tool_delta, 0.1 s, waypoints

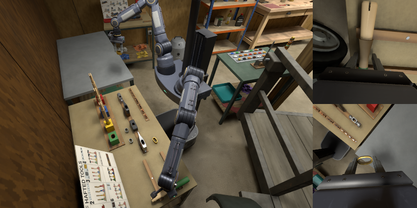R -327 663 1210, -5 99 -16, -95 0 32, 46. L 72 999 222, 13 99 7, -45 0 89, 43. Base. Camera 1746, 0 74 67, 100 1 0

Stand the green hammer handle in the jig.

R500500500500500501490 L500500502500501500500 B500500500
